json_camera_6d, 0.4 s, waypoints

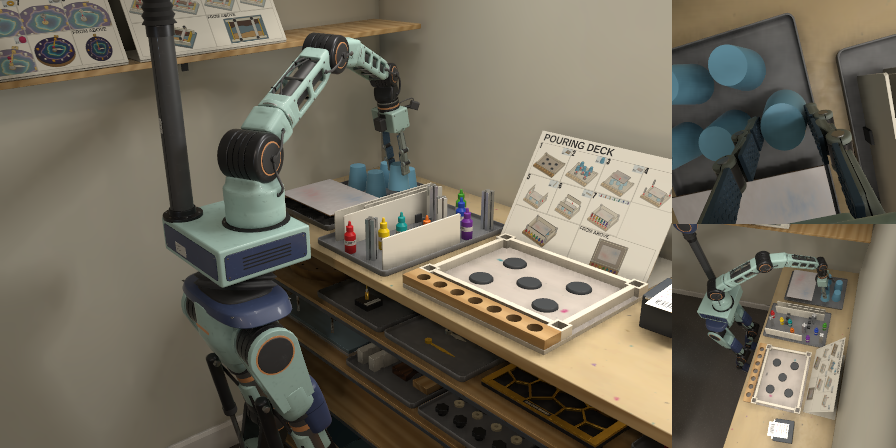R 184 -175 2228, 18 86 47, 60 28 -75, 49. Base. Camera 1647, -4 -93 -37
{"arm": {"position": [0.184, -0.175, 2.228], "rotation": [0.781, -0.418, 0.464, 0.597, 0.282, -0.751], "gripper": 0.049}, "base": [0.000, 0.000, 0.000]}

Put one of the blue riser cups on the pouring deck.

{"arm": {"position": [0.211, -0.222, 2.150], "rotation": [0.800, -0.402, 0.445, 0.571, 0.287, -0.769], "gripper": 0.048}, "base": [0.000, 0.000, 0.000]}
